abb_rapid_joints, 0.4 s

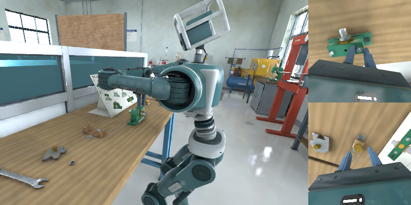R joints 111 57 -118 101 -81 77 -93, 463 -303 79, 1 0 -100, 72 69 0, 49. L joints 91 9 -88 102 91 -93 -103, 360 -39 98, 0 2 -100, -29 -96 -2, 27. Torso joints 355. Base. Camera -109 756 412, 41 -86 -31, -89 -44 6
T_ROB_R: MoveAbsJ [110.9,56.8,-118.2,101.0,-80.9,77.4,-93.5], vmax, fine, tool0;
T_ROB_R: g_MoveTo 49.0;
T_ROB_L: MoveAbsJ [90.7,8.9,-87.8,102.5,91.4,-93.1,-103.3], vmax, fine, tool0;
T_ROB_L: g_MoveTo 26.9;
Set_torso [355.4];
Set_base [0.0,0.0,0.0];

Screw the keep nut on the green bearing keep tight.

T_ROB_R: MoveAbsJ [110.6,56.7,-118.3,101.0,-81.0,77.2,-93.5], vmax, fine, tool0;
T_ROB_L: MoveAbsJ [91.0,8.9,-88.4,102.4,91.6,-92.6,-50.2], vmax, fine, tool0;
Set_torso [357.5];
